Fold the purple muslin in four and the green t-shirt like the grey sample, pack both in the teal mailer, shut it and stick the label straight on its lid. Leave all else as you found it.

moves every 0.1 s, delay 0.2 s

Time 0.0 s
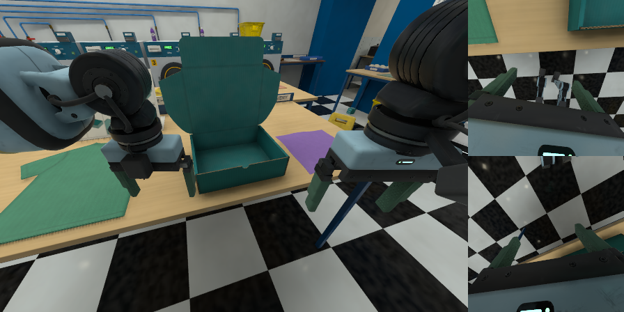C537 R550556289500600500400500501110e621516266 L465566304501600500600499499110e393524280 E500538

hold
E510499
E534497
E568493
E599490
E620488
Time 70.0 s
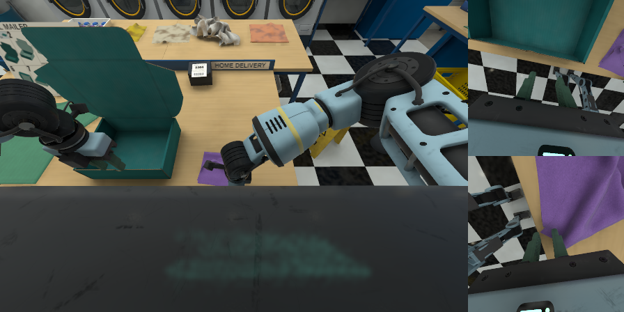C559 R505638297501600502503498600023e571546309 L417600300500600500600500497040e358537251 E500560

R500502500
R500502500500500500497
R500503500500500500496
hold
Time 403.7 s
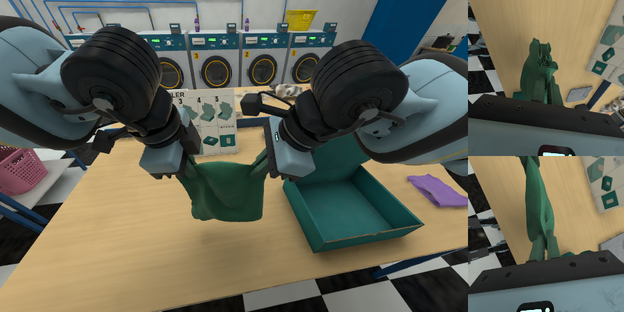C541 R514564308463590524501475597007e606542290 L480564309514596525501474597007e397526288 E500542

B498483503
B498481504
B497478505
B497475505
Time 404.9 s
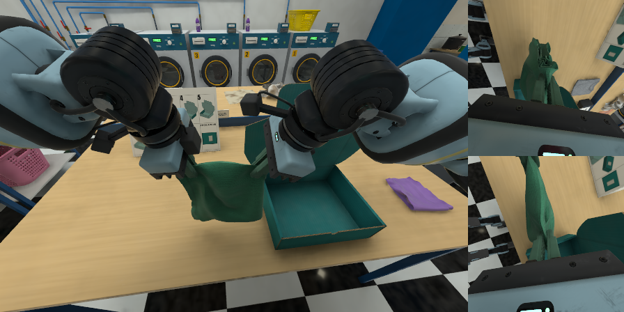C541 R514564308463590524501475597007e605542290 L480564309514596525501474597007e397526288 E500542

B495461507
B495461508
B495461508
B495461508
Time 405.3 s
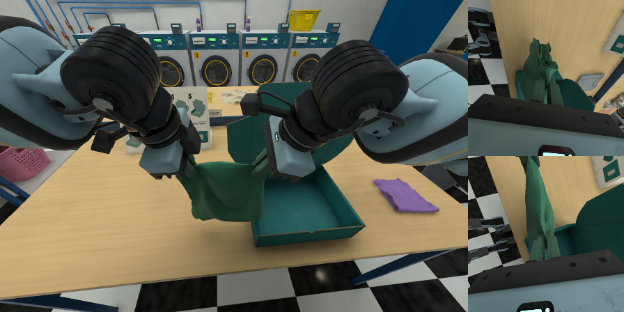C541 R514564308463590524501475597007e606542290 L480564309514596525501474597007e397526288 E500542

B495460508
B496461508
B496463507
B496464507
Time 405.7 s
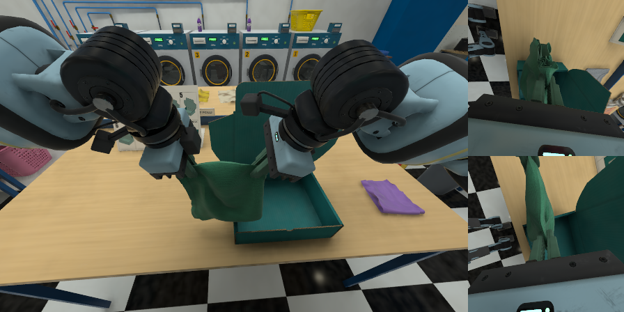C541 R514563308463590524501475597007e604542290 L480564309514596525501474597007e395526289 E500542

B495465507
B495466507
B496467507
B497470506
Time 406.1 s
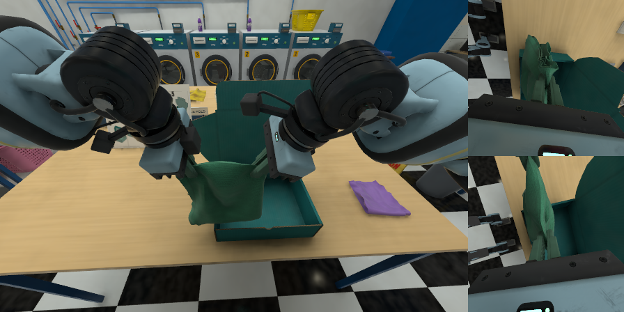C541 R514564308463590524501475597007e606542290 L480564309514596525501474597007e397526288 E500542

B497472506
B497474505
B497477505
B497479504
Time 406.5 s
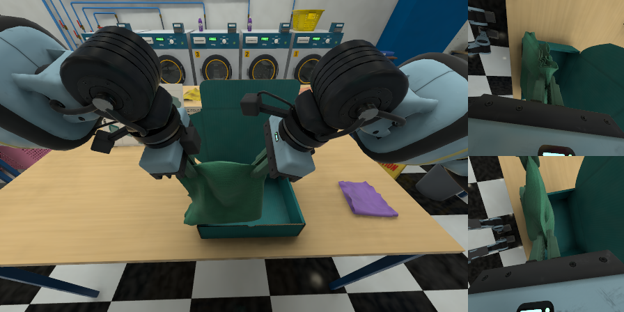C541 R514564308463590524501475597007e606542290 L480564309514596525501474597007e397526288 E500542

B497482503
B498485503
B499488503
B499491502
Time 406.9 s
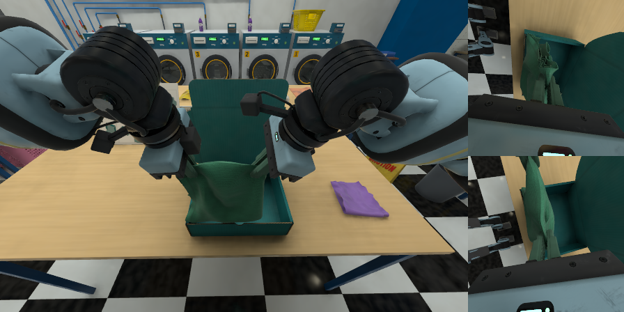C541 R514564308463590524501475597007e605542290 L480564309514596525501474597007e397526288 E500542

B499494501
hold
hold
hold
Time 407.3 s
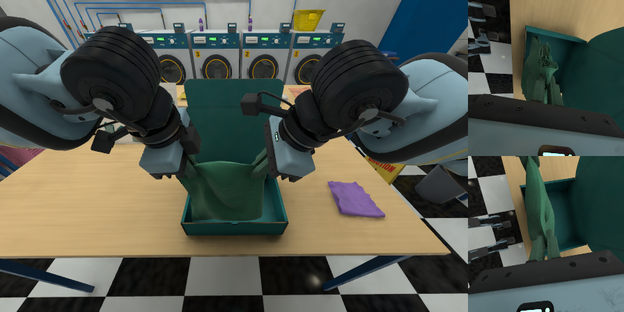C541 R514564308463590524501475597007e605542290 L480564309514596525501474597007e397526288 E500542

hold
hold
hold
hold
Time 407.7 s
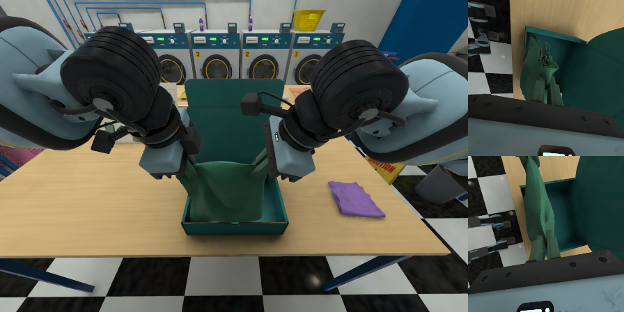C541 R514564308463590524501475597007e606542290 L480564309514596525501474597007e397526288 E500542

hold
hold
hold
hold
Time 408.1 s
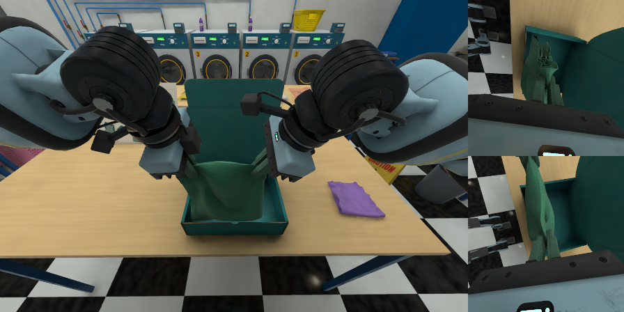C541 R514564308463590524501475597007e606542290 L480564309514596525501474597007e397526288 E500542

hold
hold
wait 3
R501500505501500500500 L501500505501500500500
R503500510 L503500510
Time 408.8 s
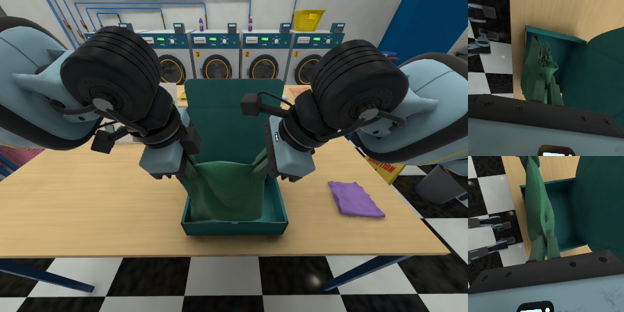C541 R514564308463590524501475597007e606542290 L480564309514596525501474597007e397526288 E500542

R504501513502500499500 L504500512502500499500
R504501514502500499500 L505501513
R504500514502500499500 L505501514502500499500
R505501516503500499500 L505501516503500499500
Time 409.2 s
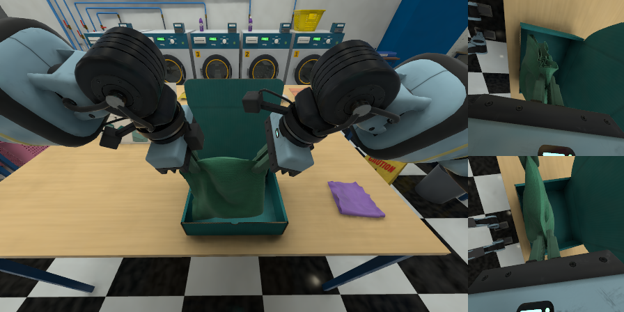C541 R516564312463589526501472596007e606543289 L481564313515595527501472596007e398526288 E500542

R505502519504500499500 L505502518503500498500
R505502520504500499500 L505502520504500498500
R506503522504501498500 L505503521504500499500
R506504523504501498500 L506504522504500499500
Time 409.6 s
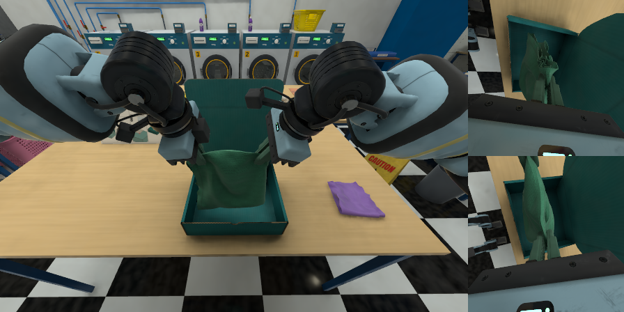C541 R518564321465589531501468595006e607544289 L483564321517593532501468595007e400528290 E500542

R504505523505500499500 L505505523505500498500
R503506523505500499500 L503506523505500498500
R502510523506500499500 L502510523506500499500
R502514523506500500500 L502515523506500500500
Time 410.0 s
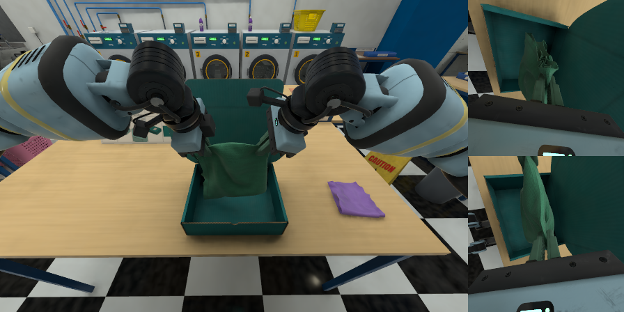C541 R520566330467587536501463593006e607545289 L485566330519591537501463593007e402530292 E500542

R502518522506500500500 L502519521506500500500
R502521520506500500500 L502520519506500500500e501509502
R500520515506500500500 L501520515506500500500e500508501
R500520511505500500500 L501520511506500499500
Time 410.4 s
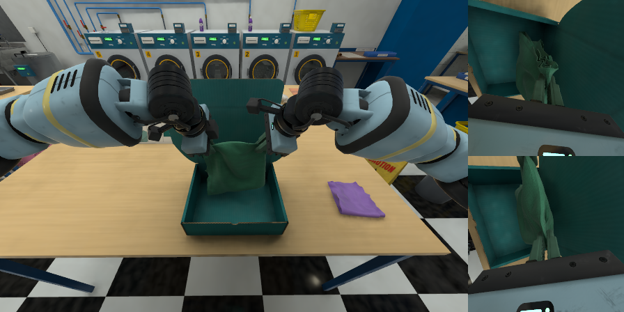C541 R521573339468584543500455589006e606548289 L486573339519588544501455589007e403534293 E500542

R500518508504500501500 L500519507504500499500
R501519505 L499518505502500500500
R500517503502500500500 L500516504
R500515503 L501515503502500500500
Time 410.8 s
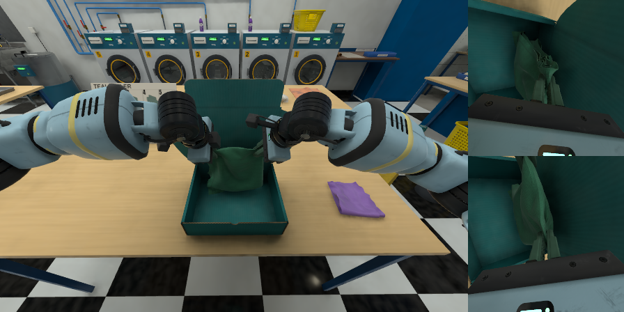C541 R521582344467581548500449586006e607554288 L487582344520585549500449586007e403539293 E500542

R500514502501500500500 L500514502
R500512501501500500500 L500513501
R500511501 L500512501501500500500
R500510501501500500500 L500509501
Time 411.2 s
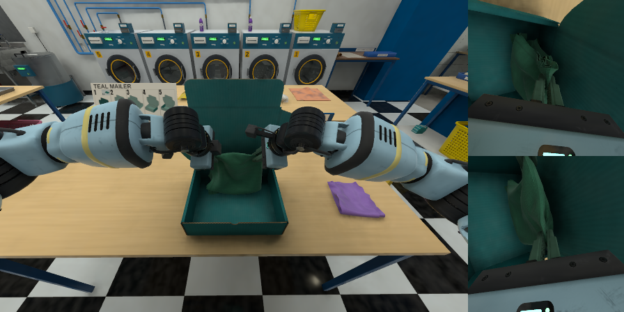C541 R521588345468581549500448585006e608558287 L487588345519584551501448585007e403542294 E500542

R500506500 L500505500
L500502500
R500500500
hold
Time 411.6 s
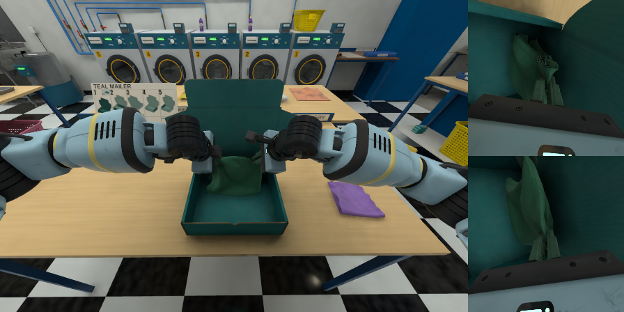C541 R521592345468580550500447585006e608560287 L487592346519583552501447585007e403545294 E500542

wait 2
R500500497 L500500497
R500500494e503497499 L500500493
R500500492 L499500492
R500499491 L500499491
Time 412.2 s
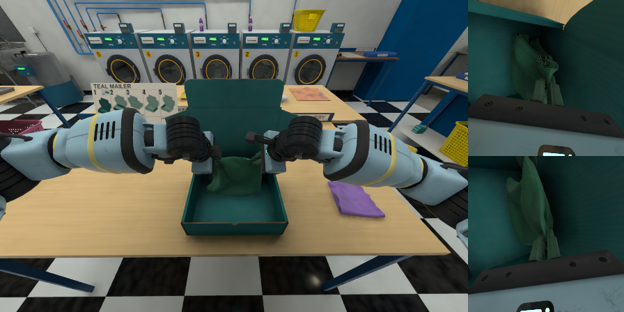C541 R521592344467580550500447585006e608560287 L487592345519583552501447585007e403545294 E500542

R500500489 L500500490
R500501488 L500500488
R500501487 L500501487
R500501486 L500501486
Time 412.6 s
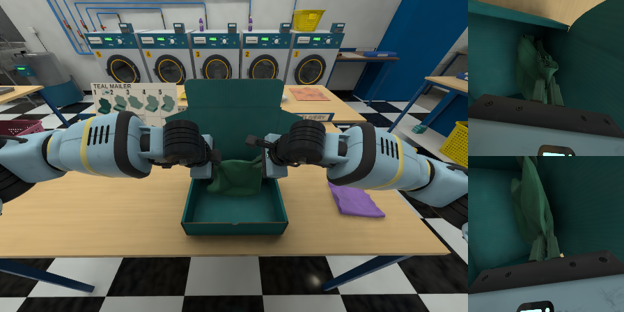C541 R521592340467580550500447585006e610560286 L487592340519583552501447585007e402545293 E500542

R500502484 L500501484e496498498
R500502482 L500501482e496497498
R501503480499501500500 L500502480e498499499
R501505478 L500505479499499500500
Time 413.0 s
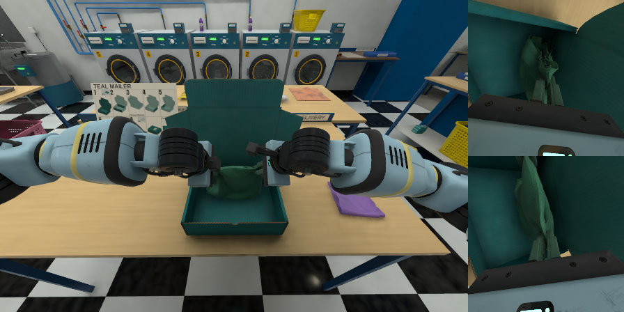C541 R521592333467580550500447585006e611560284 L487592333519583552501447585007e400544292 E500542

R500507478499500500500 L500507478
R500509478498500500500 L500509478499500499500
R500512478 L501512479498500500500
R501513480498499499500 L501512480498500500500
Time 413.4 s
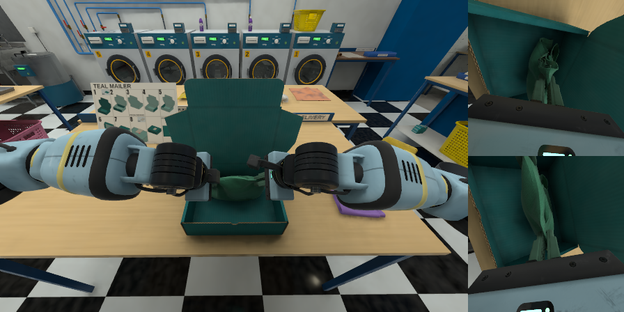C541 R521595323468581549501449586006e613562283 L486595323520584551500448585007e399546292 E500542

R501512484498499499500 L501512483498500500500
R501511486497500500500 L500512486497500500500
R500511487497500500500e502501498 L500511488497500500500
R500511489497500500500e501502498 L500511489497500500500
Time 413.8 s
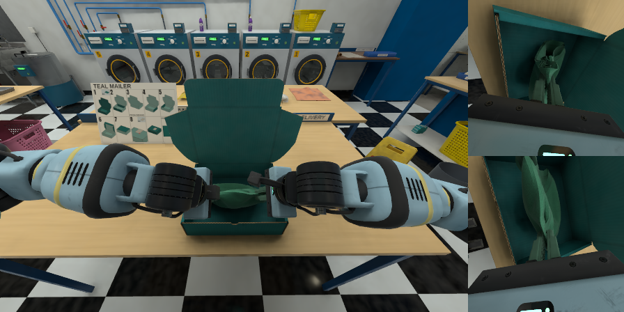C541 R521600316468582547500451587006e614565281 L487600316519585548500451587007e399549292 E500542

R500510492497500500500 L500510491497500500500
R501510493497500500500 L501509492497500500500
R500509494498500500500 L501508494
R500508495498500500500 L500508495498500500500
